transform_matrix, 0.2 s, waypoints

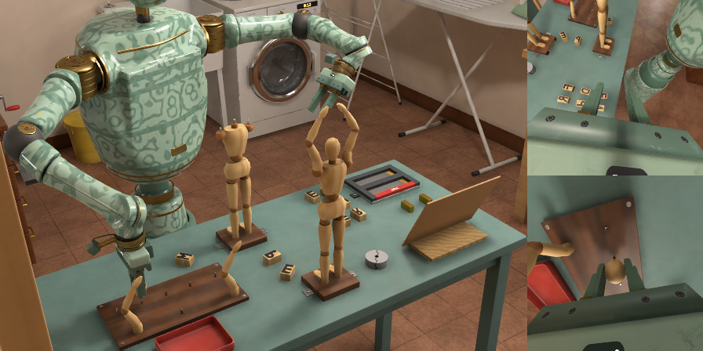R 472 -423 63, 1 0 -100, -95 30 -1, 32. L 456 281 276, -15 -69 -71, -97 25 -3, 41. Base. Camera 1588 -1140 1049, -61 63 -48, 74 67 -4
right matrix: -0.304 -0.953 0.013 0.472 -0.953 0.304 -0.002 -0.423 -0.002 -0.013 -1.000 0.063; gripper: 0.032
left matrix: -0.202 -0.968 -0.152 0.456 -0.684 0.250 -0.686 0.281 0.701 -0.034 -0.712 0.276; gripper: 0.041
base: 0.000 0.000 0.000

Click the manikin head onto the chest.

right matrix: -0.298 -0.955 0.007 0.472 -0.955 0.298 -0.002 -0.409 0.000 -0.007 -1.000 0.097; gripper: 0.019
left matrix: -0.211 -0.966 -0.151 0.456 -0.685 0.256 -0.682 0.281 0.698 -0.041 -0.715 0.276
